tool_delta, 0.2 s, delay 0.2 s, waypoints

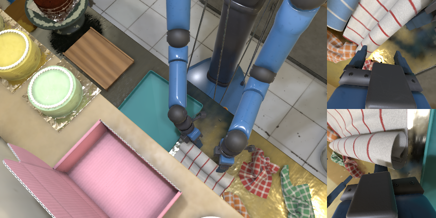R 92 1238 255, 42 82 -39, -59 58 56, 0. L 171 1159 175, -11 98 -14, 11 15 98, 80. Base. Camera 2078, -5 94 33, 100 5 0

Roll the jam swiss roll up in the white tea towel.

R500500500500500500501 L506494505504501532500 B500500500
